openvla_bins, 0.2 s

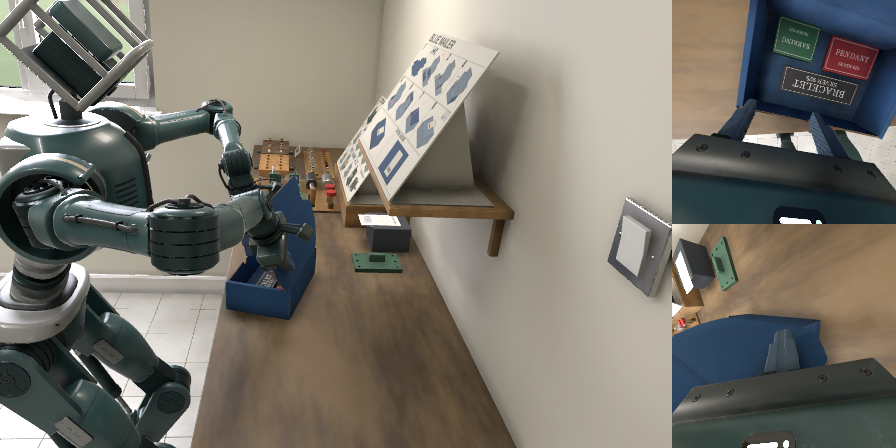R -102 89 1166, 25 57 78, 1 81 -59, 0. L -201 48 1350, 15 92 36, -19 39 -90, 74. Base. Camera 1487, 7 -91 -40

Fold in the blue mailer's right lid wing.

128 128 128 128 128 128 1 127 133 133 128 128 128 172 128 128 128
